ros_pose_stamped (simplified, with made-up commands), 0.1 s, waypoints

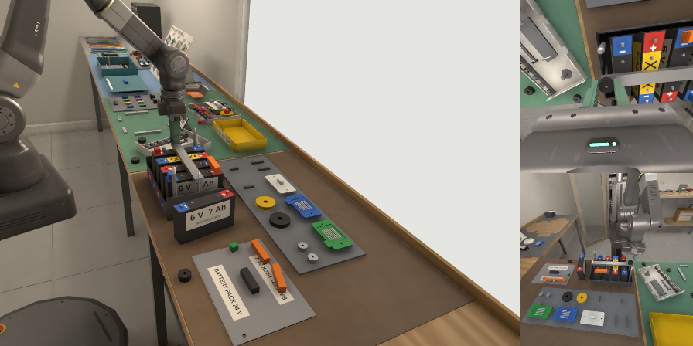R 480 -93 977, 0 0 -100, -28 -96 0, 27. Base. Camera -27 -1010 1433, 60 64 -48, 75 -66 8
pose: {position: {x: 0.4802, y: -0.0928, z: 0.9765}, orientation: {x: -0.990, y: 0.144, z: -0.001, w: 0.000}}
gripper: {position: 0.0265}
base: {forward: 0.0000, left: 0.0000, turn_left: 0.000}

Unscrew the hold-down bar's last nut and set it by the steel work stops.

pose: {position: {x: 0.4805, y: -0.0931, z: 0.9790}, orientation: {x: -0.989, y: 0.147, z: 0.001, w: 0.001}}
gripper: {position: 0.0365}
base: {forward: 0.0005, left: -0.0004, turn_left: 0.000}
